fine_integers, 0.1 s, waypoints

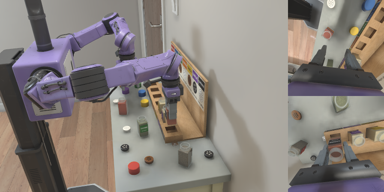R 525 -240 115, 0 1 -100, -1 100 1, 45. L 384 -38 154, 0 0 -100, 98 21 0, 58. Base. Camera 340 -1089 660, 9 88 -47, 99 -13 -7
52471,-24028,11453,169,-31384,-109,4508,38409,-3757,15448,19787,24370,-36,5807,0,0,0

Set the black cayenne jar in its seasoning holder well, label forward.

52397,-24018,11493,170,-31386,-101,3499,35812,-2782,13704,22819,21558,-31,5807,-1,0,-4
